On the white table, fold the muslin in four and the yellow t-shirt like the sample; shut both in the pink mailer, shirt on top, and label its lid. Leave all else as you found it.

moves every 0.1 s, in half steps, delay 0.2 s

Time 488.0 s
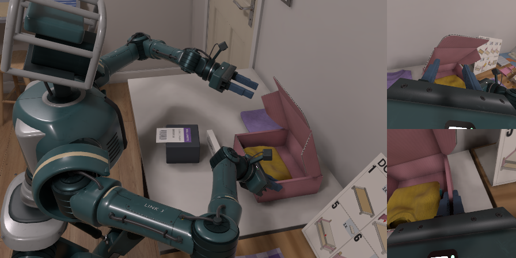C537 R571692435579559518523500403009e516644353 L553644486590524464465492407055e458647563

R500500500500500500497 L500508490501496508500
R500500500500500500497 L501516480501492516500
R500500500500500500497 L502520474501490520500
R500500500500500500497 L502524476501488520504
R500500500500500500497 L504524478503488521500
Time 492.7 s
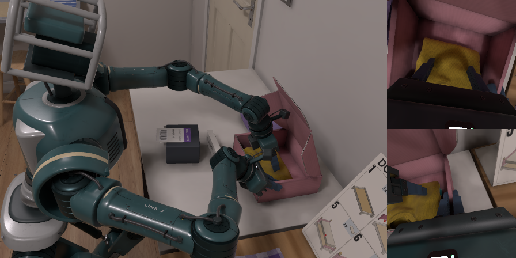C537 R571692436579559518523500403009e516644353 L571694466536593508521500402079e495647512

L504510503499502504500
L502506500500500502497
L502504500500500502509
hold
hold
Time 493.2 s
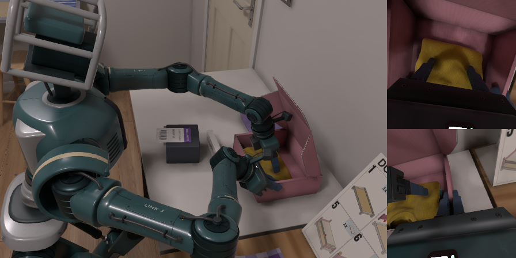C537 R571692436579559518523500403009e516644353 L572697467534594507520500402076e496648511

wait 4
L500502500
L500504500
L500506500
L500506500
L500506500
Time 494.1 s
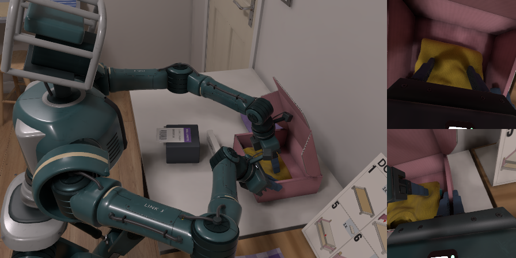C537 R571692436579559518523500403009e516644353 L572697467533594507520500402078e496649510

L500506500
L500506500
L500506500
hold
L500504502
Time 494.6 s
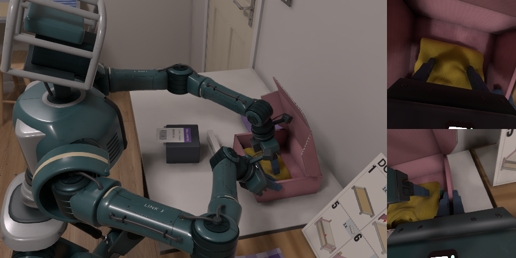C537 R571692436579559518523500403009e516644353 L572699467533594507520500402078e496649510

L500506502
L500506500
L500506500
hold
L500504500
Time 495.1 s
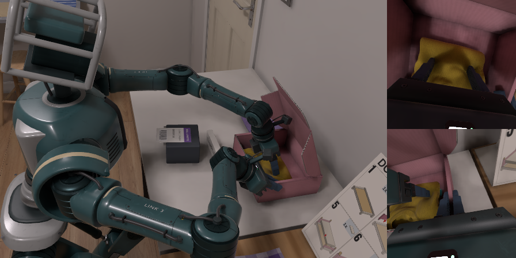C537 R571692436579559518523500403009e516644353 L572700467533594507520500402078e496650511

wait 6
L500502500
L500504500
hold
L502502502
L504502503
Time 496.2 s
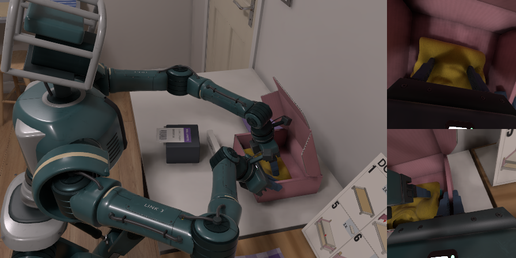C537 R571692436579559518523500403009e516644353 L572701467533594507520500402078e496650510

L506504501
L506504501
L506502501500500498500
L508502501
L510502504
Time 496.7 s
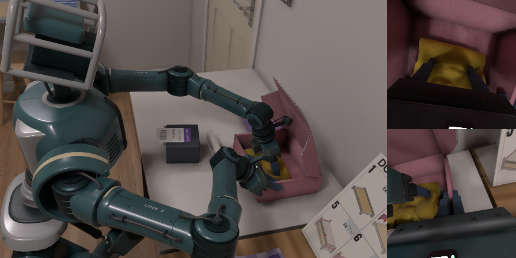C537 R571692436579559518523500403009e516644353 L573701467533594507520500402078e496651510

L510502504
L510504502
L510504502500500498500
L510502502
L510502502
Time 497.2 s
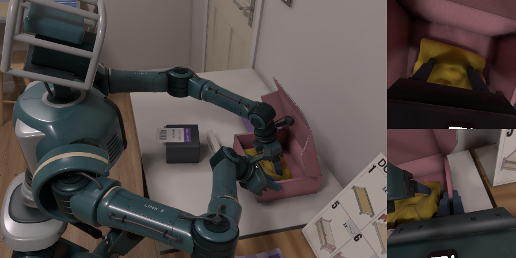C537 R571692436579559518523500403009e516644353 L575701468534594507520500402078e496651508

L512502502
L512504504
L512504504500500498500
L512502502
L512502502
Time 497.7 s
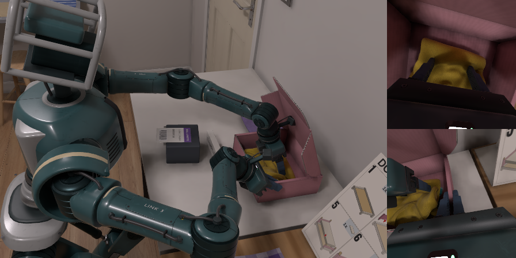C537 R571692436579559518523500403009e516644353 L578701469535593508520500402078e496651506

L512504502498500498500
L510504504
L510502504
L510504502
L510504502500502498500
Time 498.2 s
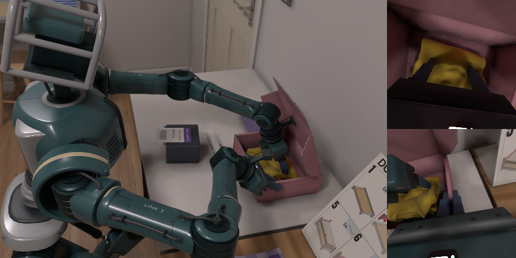C537 R571692436579559518523500403009e516644353 L580701469536593508520500402078e496651504

L508504501
L508502501
L508504501
L508504501
hold
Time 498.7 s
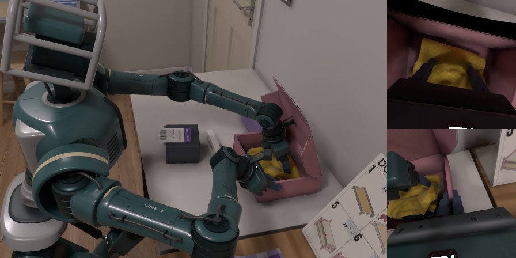C537 R571692436579559518523500403009e516644353 L582701470537593508519501402078e497651502

hold
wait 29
L500498500500500498500
L500496500499500496500
L502494502499500496500
L502490502499500494500
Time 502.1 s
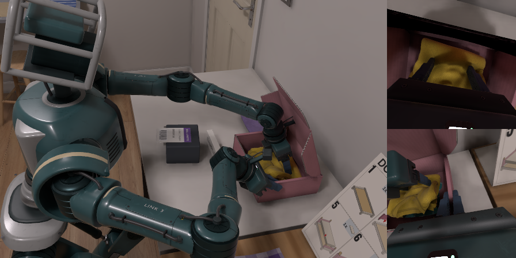C537 R571692436579559518523500403009e516644353 L583701470537592508519501402078e497651502

L500486500499500494500
L498484500501500494500
L498482500501500494500
L498482500501498494500
L498482500501500494500
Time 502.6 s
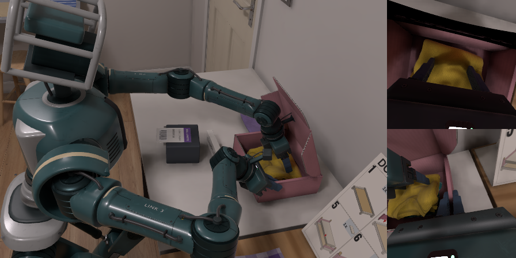C537 R571692436579559518523500403009e516644353 L583698470542591508519499402078e496650505

L498482500501500494500
L498480502501500494500
L498482500501500496500
L498482500501500496500
L498484500501500496500
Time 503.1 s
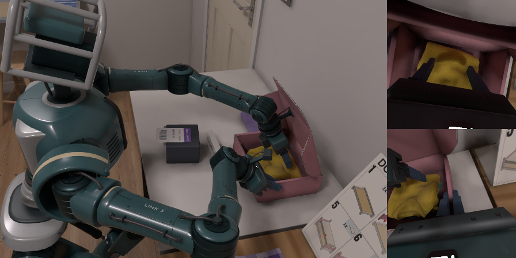C537 R571692436579559518523500403009e516644353 L582693470547588509520499402078e496648509

L498488500
L498492500500500498500
hold
L500498500
hold
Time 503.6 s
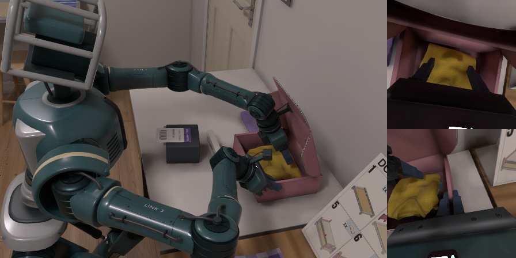C537 R571692436579559518523500403009e516644353 L582689470549586509520499402078e496647511

hold
R500500500500500500509 L498498498500500500503
R500500500500500500510 L494498499500500502506
R500500500500500500507 L492498499
R500500500500500500506 L494500499499500504503
L494500499
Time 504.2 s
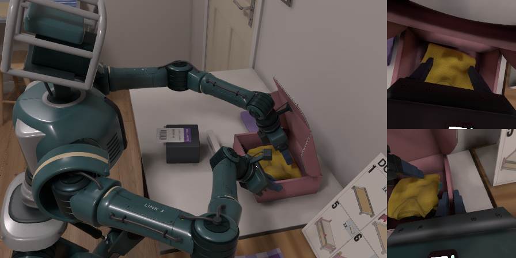C537 R571692436579559518523500403018e516644353 L581689469549587509520499402084e496646511

R500500500500500500503 L492500499502500502503
R498498500 L492498499502500502500
R496496497 L494498499499500504504
R492492497 L494500499
R488490496 L492500499500500502503
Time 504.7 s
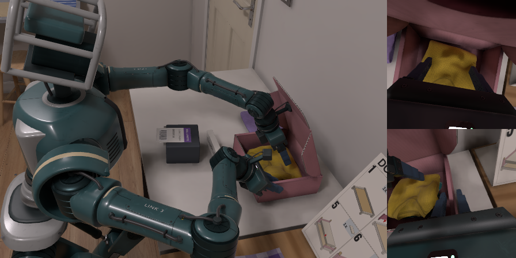C537 R570692436579559518523500403025e516644353 L579689469546588509520500402094e496646511

R487486496 L492500499499500504500
R487484496500500500503 L492500499499500504503
R488484496 L492500499
R488482496 L494500499500500502500
R491480494 L494500499499500504500
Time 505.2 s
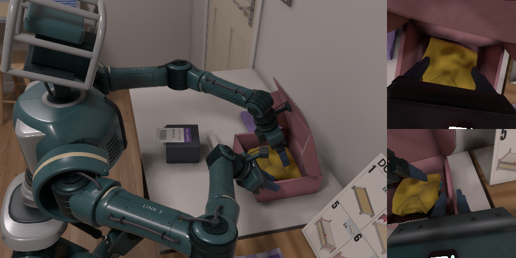C537 R567688434579559518523500403028e515642351 L577689469544589509520500402100e495646512

R495480495 L492500499499500504503
R499480496495496503500 L490500498499500504500
R502478498493490505500 L490502498499500504500
R503476496491488505500 L490502498499500504500
R503474494491488503500 L490502498499500504504
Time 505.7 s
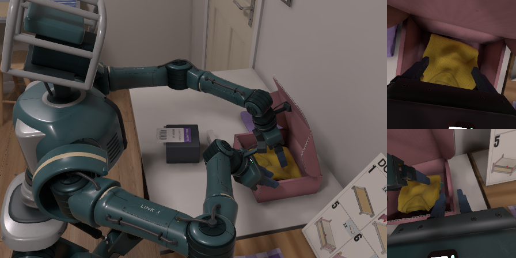C537 R566683433577560519525498403028e514639349 L575689468541591508520500402103e495646512

R505472495491488503500e491474490 L490502498499500504500
R507470493491488505500 L492504499499500504500
R507468493491488505500 L492504499499500504500
R507468493491490505500 L492504499499500504503
R507468493491490505500 L494504499499500504500
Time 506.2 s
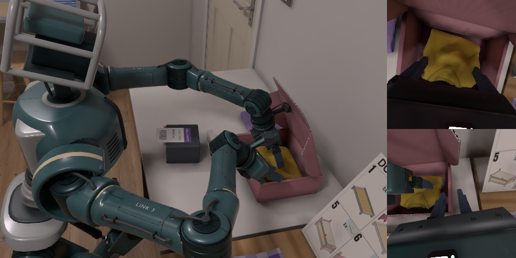C537 R567676432573565522536492407028e511633346 L572690468538592508520500402107e495646513

R507468493493488505497 L494504499499500504500
R507468493493488505500 L496504497e502494498
R507468495491488505500 L496504499500500502500
R507470495491488503500 L498506502
R507470495491490503500 L498508500
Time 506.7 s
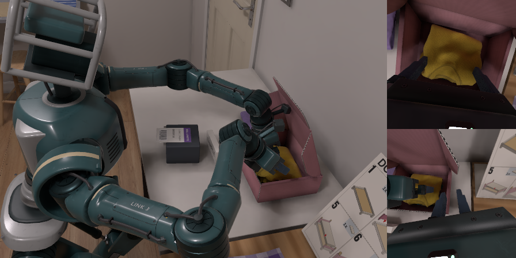C537 R568668430568569525545487412025e510630345 L571691468535593507520500402110e495646513

R507468495491490505500 L498510498
R507464497491488505500 L498510500500500502500
R507464497491488505500 L498510500
R507464495491488505500 L498510500
R507468495491490505500e497478508 L498510500
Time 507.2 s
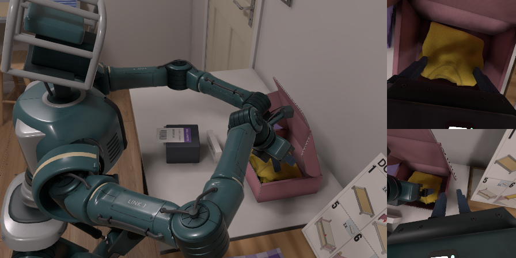C537 R570658429562574526556481419025e509625346 L570693468534594507520500402110e495647513

R509470495491490503500 L498508500
R509472497491488503500 L496508499
R509476497491488505500 L496508499
R506484499491488505500 L498508500
R506490501491490505500 L498506500
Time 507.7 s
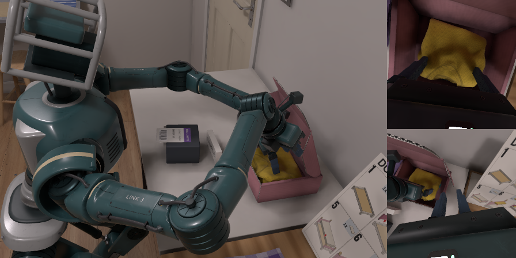C537 R572650428557578526565477427025e509621348 L570695468534594507520500402110e495649513

R506496501493492503500 L496506499
R508498501496494501500 L496508499
R508500501 L496508499
R508500503498498502500 L496508499
R508500503498496502500 L496506499
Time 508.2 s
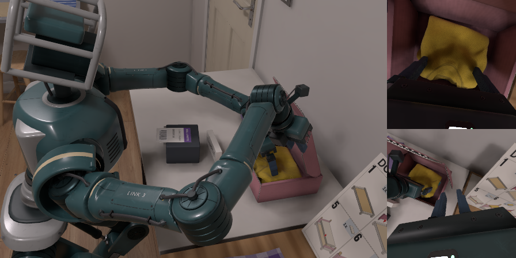C537 R574648428552581526571475434025e510620350 L569697467534594507520500402110e495649514

R508500503498496502500 L496508499
R508500503498496502500 L494508499
R508500503496496501500 L494506499
R504500503498498500500
hold
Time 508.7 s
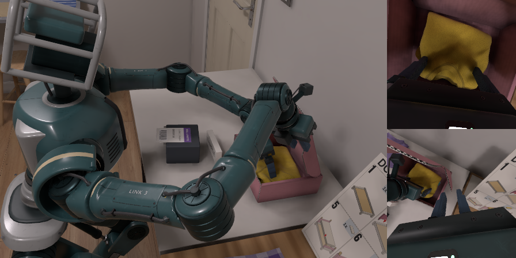C537 R576648429550583526573475437025e511620352 L568699467534594507520500402110e495650515

hold
hold
hold
L500494500
L500488500
L500486500
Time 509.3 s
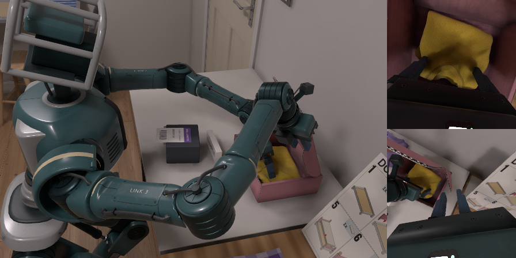C537 R576648429550583525574474438025e511620353 L567699467534594507520500402110e495651515

L500486498
L500484498
L500482500
L500482500
L498482500500500500495
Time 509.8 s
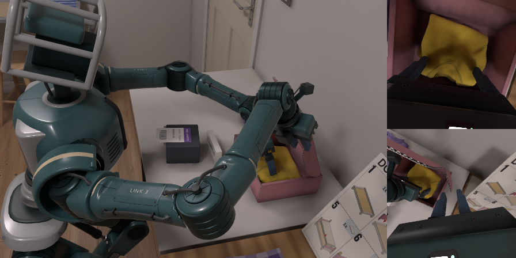C537 R576648429550583525574474438025e511620353 L567695467534594507520500402110e495649515

L498482500500502500500
L498480502502504500492
L497480504502504498500
L496480501502504498495
L495480503502504498500
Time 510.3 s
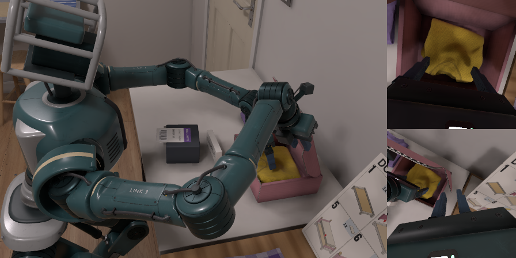C537 R576648429550583525574474438025e511620353 L567690467535594507518501402100e495646515

Re500498500 L495478503500506498495e496482510
L495478505
L493478505502504500495
L493478505502504498500
L493476505502504498495
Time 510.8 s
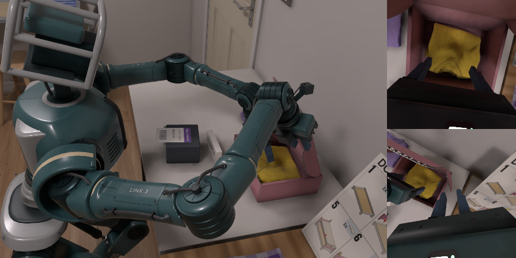C537 R576648429550583525574474438025e511619353 L565684468536593507514502401085e494642518

L491476507502504498500
L491476507502506498494
L492476511502508498500
L492474513503510496493
L489472516505512497500
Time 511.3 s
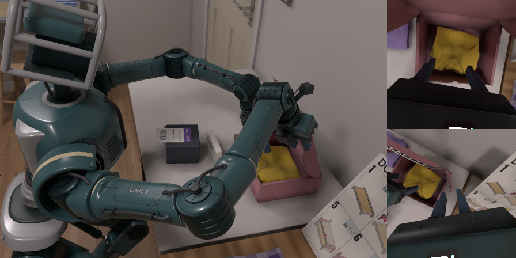C537 R576648429550583525574474438025e511619353 L563678470538592507509504401074e493640520

L488470522505512497494
L485470526505512497500
L485470528505512495494
L485470530505512495500
L484470532505512497493
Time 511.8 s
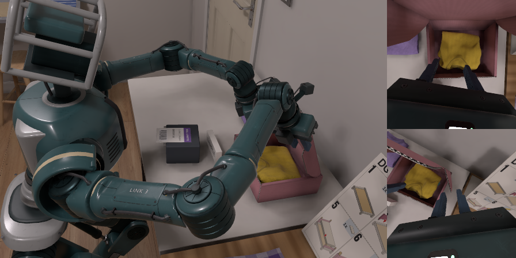C537 R576648429550583525574474438025e511619353 L560670475542591506499507400057e490637527

L486470532505512497500
L486470532505512497494
L487472530505512497500e479484529
L487472530505512497494
L489474527505512495500
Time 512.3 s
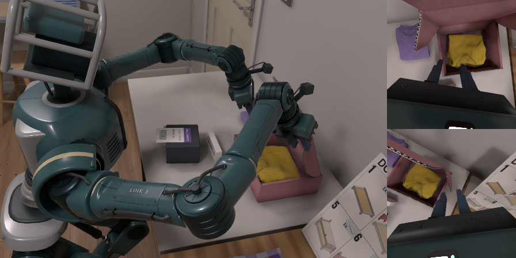C537 R576648429550583525574474438025e511619353 L556662484546589505488512401041e485634535

L492476525505512497500
L496476524505512497500
L498476522505512497495
L501478520503510496500
L503476521503510496500
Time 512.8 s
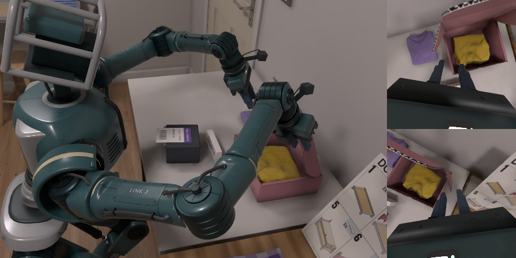C537 R576648429550583525574474438025e511620353 L554656491549587504477517404031e480631542

L503478521505510497500
L503478519505510497496
L505482519505510497500
L507484517505510497500
L508488513503510496500
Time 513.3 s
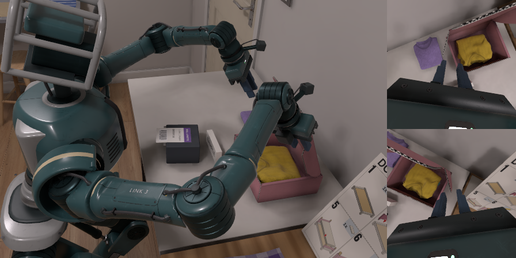C537 R576648429550583525574474438025e511620353 L555650496552585502469521407026e478630545

L506492511503510496500
L507498509503508496500
L509500508502504498497
L509500506
L507502505500502500500
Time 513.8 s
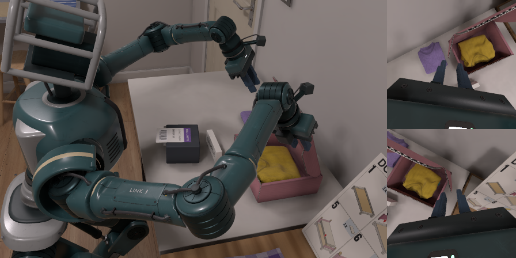C537 R576648429550583525574474438025e511620353 L557647499555584500462525411026e476630547

L509502506500502498500
L509502506
L510502504502502500500
L510502504
L506502501500502500500
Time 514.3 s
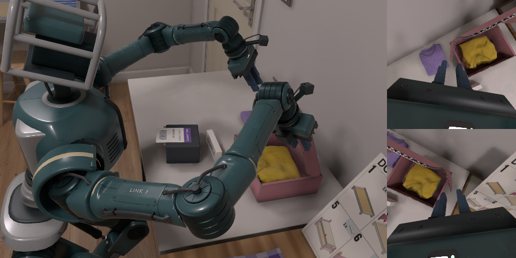C537 R576648429550583525574474438025e511620353 L559648501555583500461526412023e477631546

hold
L500500500
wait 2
R502504502 L502504500
R504506503500500500497 L502508500500498498500
R503510505500502500500 L504510501
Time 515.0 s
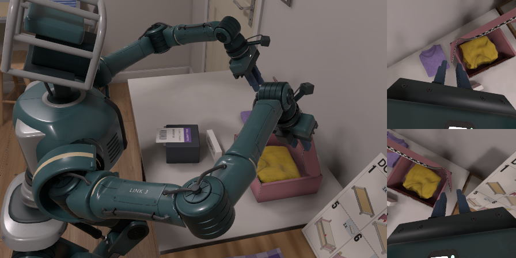C537 R576648429550583525574474438025e511620353 L560648501555583499460526412023e477631546

R503510505 L504510501498496500500
R503512507502502500500 L504512501498496500500
R505514505 L504514499
R505516505502504500500 L506516499500498498500e500498500
R507516505 L508516499498496498497
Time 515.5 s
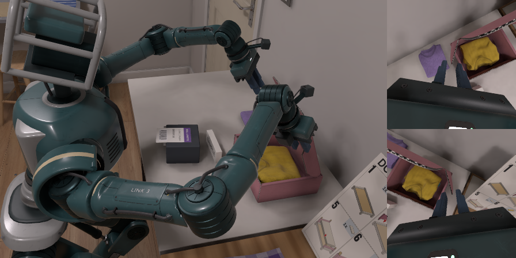C537 R577651431550583525573475436022e512621354 L561651501556583500462525411023e477633546

R507516507 L508516501
R509516506500500500497 L508518501
R509516506 L510516500
R509516506 L510516500
R509516506 L510516500
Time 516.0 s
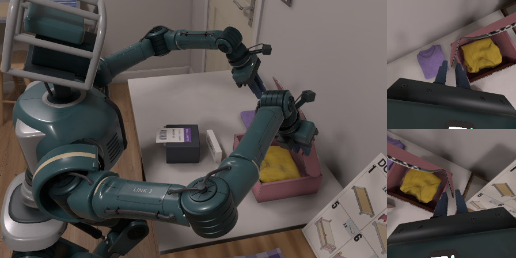C537 R580655432551583525572475435019e513622356 L563656501557582500464525410020e477634546

R509516506 L510516500500500500497
R510514504 L510514500
R508514503500500500497 L510512500
R508512503 L508512499
R508510503 L508510499
